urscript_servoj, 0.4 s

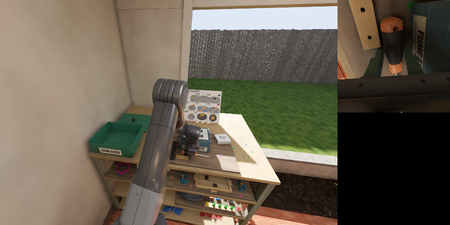R joints 46 50 86 4 31 -104, 404 -437 884, 17 -12 -98, 79 -57 21, 38. Torso joints 512. Camera -87 -41 1577, 77 -37 -52, -43 -90 0
servoj([0.8020, 0.8812, 1.5096, 0.0755, 0.5411, -1.8115])
rq_move(167)
set_torso([0.512])

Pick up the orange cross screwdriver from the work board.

servoj([0.8029, 0.8873, 1.5050, 0.0762, 0.5394, -1.8129])
rq_move(195)
